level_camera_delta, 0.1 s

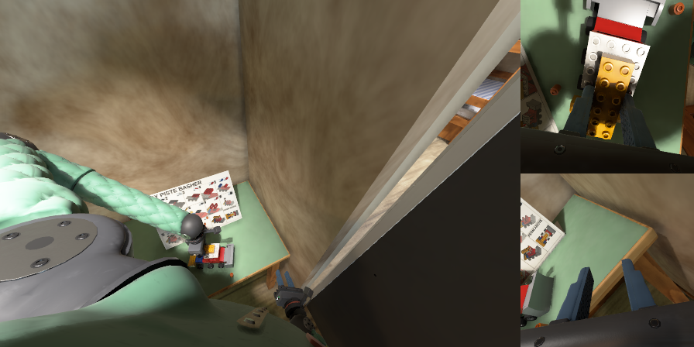R 97 841 220, -18 39 90, 89 45 -1, 35. L -253 789 309, 0 100 0, 5 0 -100, 30. Base. Head 25 45. Camera 915, 0 71 70, 100 0 0

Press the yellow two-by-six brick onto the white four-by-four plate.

R500500500500500500500 L499502500500500501470 B500500500 E499500
